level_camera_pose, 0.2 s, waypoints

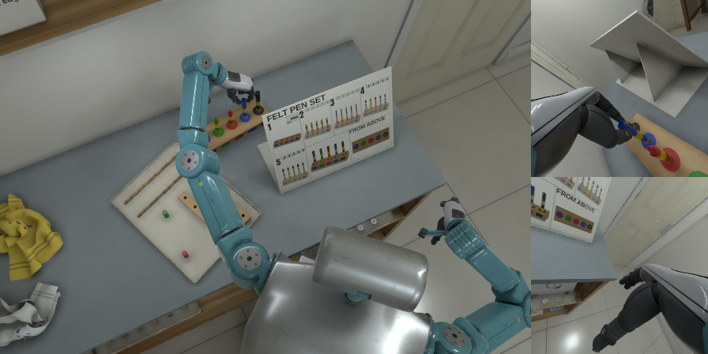R 501 1247 369, 0 100 0, 39 0 92, 96, tips 15 -12 123, 21 106 124, 4 106 125. L -67 1232 764, 6 100 -1, -98 6 -20, 6, tips 16 -33 124, 15 -63 125, 7 -45 63. Base. Camera 1384, 0 93 38, 100 0 0
R625812342500600500539500592096t500500500i500500500m500500500 L483808441506600499402506480006t500500500i500500500m500500500 B500500500

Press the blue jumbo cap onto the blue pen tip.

L483808441506600499402506480011t500504500i500498500m500500501
